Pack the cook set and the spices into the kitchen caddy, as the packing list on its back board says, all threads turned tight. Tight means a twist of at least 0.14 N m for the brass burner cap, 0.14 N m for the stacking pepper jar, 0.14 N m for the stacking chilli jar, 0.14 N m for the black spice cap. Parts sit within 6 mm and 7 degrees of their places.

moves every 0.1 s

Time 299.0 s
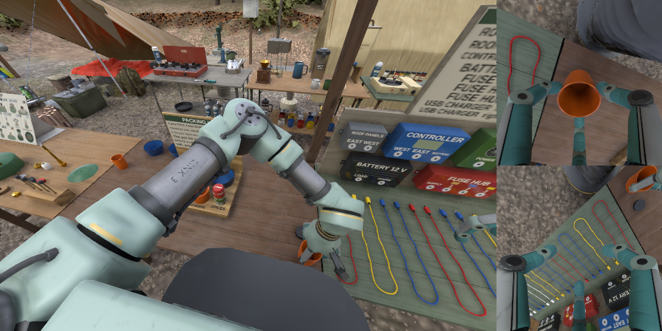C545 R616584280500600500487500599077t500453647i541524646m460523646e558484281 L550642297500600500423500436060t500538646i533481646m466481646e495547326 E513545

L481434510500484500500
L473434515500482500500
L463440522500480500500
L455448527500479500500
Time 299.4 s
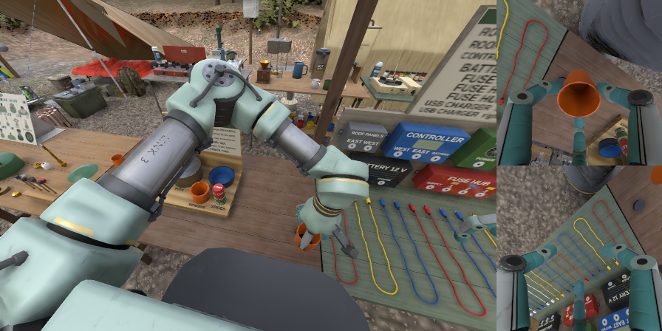C545 R616584280500600500487500599077t500453647i541524646m460523646e558484282 L544620301500600500437500423060t500538646i533481646m466481646e483531329 E513545

L447460531500478500500
L442470534500477501500
L439480536500476501500
L438486537500475501500
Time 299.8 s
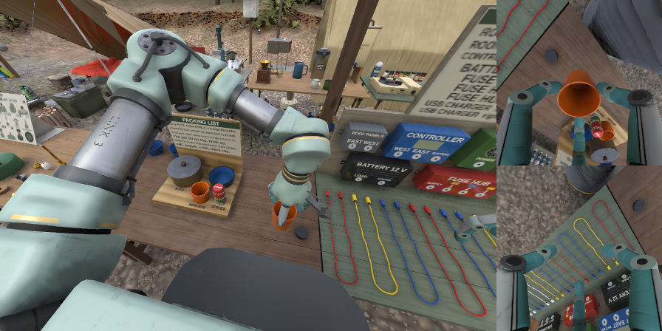C545 R616584280500600500487500599077t500453647i541524646m460523646e559484281 L524606314500600500462500407060t500538646i533481646m466481646e460523332 E513545

L438492537500475500500
L437495537500474500500
L437497537500474500500
L437499538500475501500
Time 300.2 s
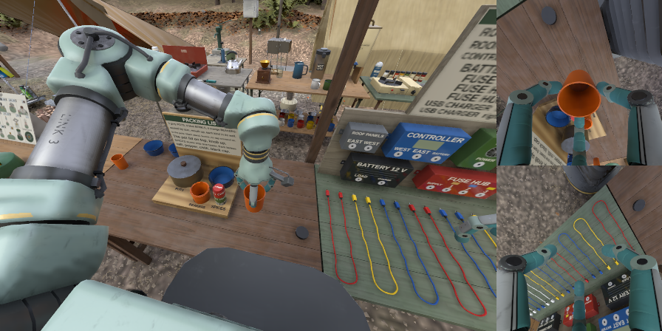C545 R616584280500600500487500599077t500453647i541524646m460523646e559484281 L503604327501600500492500400060t500538646i533481646m466481646e436523332 E513545

L438500538500475501500
L438500538501475501500
L437501538501476500500
L437503538500477500500
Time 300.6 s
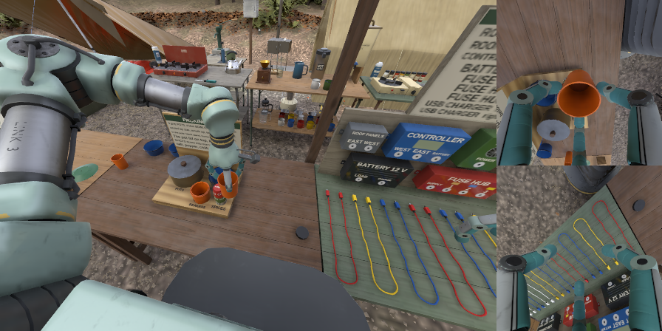C545 R616584280500600500487500599077t500453647i541524646m460523646e559484281 L482605341500600500522500402060t500538646i533481646m466481646e415525327 E513545

L437507538500478501500
L438511537500479501500
L441519535501481501500
L446527532501483501500
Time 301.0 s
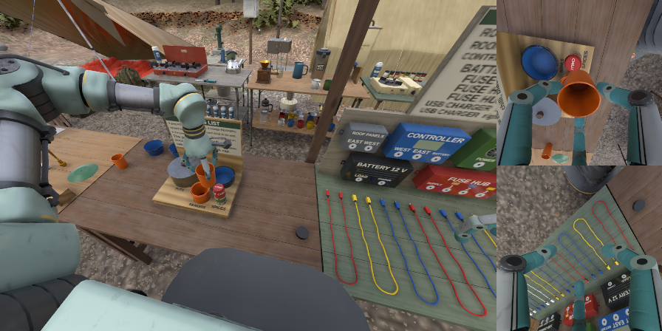C545 R616584280500600500487500599077t500453647i541524646m460523646e559484281 L460609354500600500546500411060t500538646i533481646m466481646e401530321 E513545

L458534525501486501500
L471537517500489500500
L484534509500492500500
L493527504500494500500
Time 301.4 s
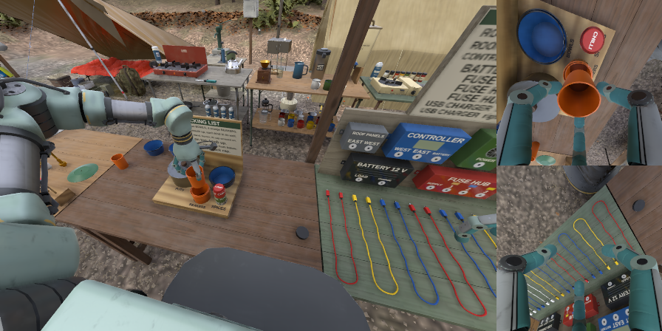C545 R616584280500600500487500599077t500453647i541524646m460523646e559484281 L448621361500600499558499419060t500538646i533481646m466481646e396538320 E513545

L498515500
L500506499
L500500498501500500500
hold
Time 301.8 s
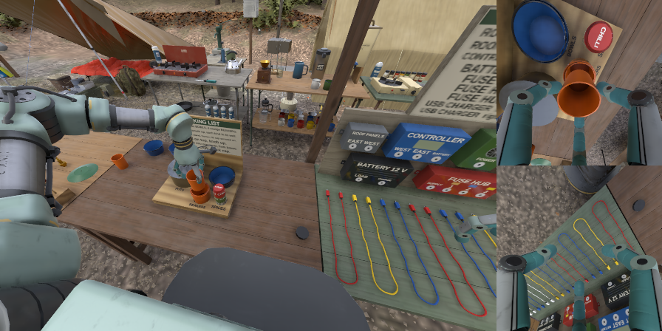C545 R616584280500600500487500599077t500453647i541524646m460523646e559484281 L448626362500600500561500420060t500538646i533481646m466481646e396541321 E513545

hold
L501498499
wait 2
L503498499
L503498499
